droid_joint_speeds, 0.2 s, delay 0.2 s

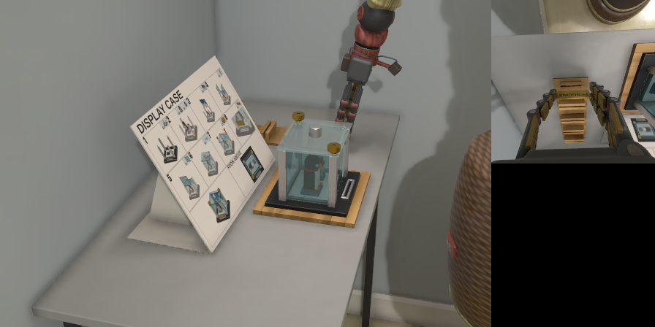R joints 60 20 41 87 21 24 -64, 360 -493 79, 20 -6 -98, 26 97 0, 73. Torso joints 235. Base. Camera 527 1096 794, 5 -88 -47, -100 -4 -3

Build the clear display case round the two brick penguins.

[-0.04, -0.50, 0.28, 0.50, 0.28, -0.26, -0.26, 0.51, 0.000, 0.000, 0.000, 0.00]
